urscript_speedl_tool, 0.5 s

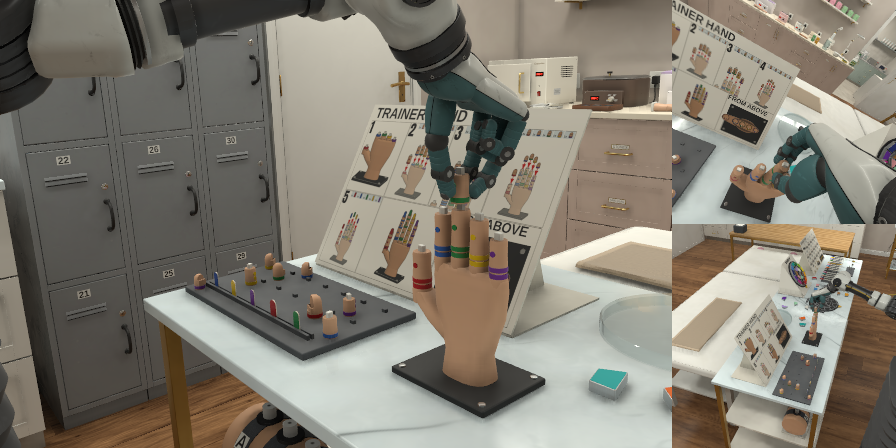R 119 118 621, -8 99 15, 87 -1 50, 10, tips 16 33 124, 24 58 126, 6 59 125, -11 43 56, -22 42 51. Base. Camera 331, -1 24 97, 100 5 0

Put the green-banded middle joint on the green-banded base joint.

speedl(in_tool([-0.001, 0.001, 0.009, 0.00, 0.00, 0.00]), a=5)
rq_move(255)
set_thumb([0.000, 0.000, 0.000])
set_index([0.000, 0.000, 0.000])
set_middle([0.000, 0.000, 0.000])
set_ring([0.000, 0.000, 0.000])
set_little([0.000, 0.000, 0.000])
set_base([0.000, 0.000, 0.000])
